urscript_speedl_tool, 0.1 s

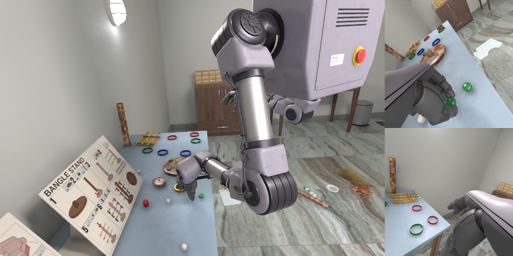R 195 368 1269, -48 88 1, -46 -26 85, 96, tips 15 -12 123, 26 105 124, 5 106 125, -16 106 122, -40 102 103. L -46 586 729, 0 100 1, 15 1 -99, 14, tips 15 -31 124, 22 -60 125, 5 -61 125, -11 -40 60, -27 -38 55. Base. Camera 1380, -3 36 93, 100 7 0

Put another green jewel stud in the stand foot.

speedl(in_tool([0.000, 0.000, 0.000, 0.00, 0.00, 0.00]), a=5) # right
rq_move(0) # right
set_thumb([0.000, 0.000, 0.000]) # right
set_index([0.000, 0.000, 0.000]) # right
set_middle([0.000, 0.000, 0.000]) # right
set_ring([0.000, 0.000, 0.000]) # right
set_little([0.000, 0.000, 0.000]) # right
speedl(in_tool([0.013, -0.226, -0.031, 0.02, -0.07, 0.29]), a=5) # left
rq_move(255) # left
set_thumb([0.000, -0.009, -0.010]) # left
set_index([0.000, 0.000, 0.000]) # left
set_middle([0.000, 0.019, -0.005]) # left
set_ring([0.000, 0.000, 0.000]) # left
set_little([0.000, -0.010, -0.006]) # left
set_base([0.000, 0.000, 0.00])
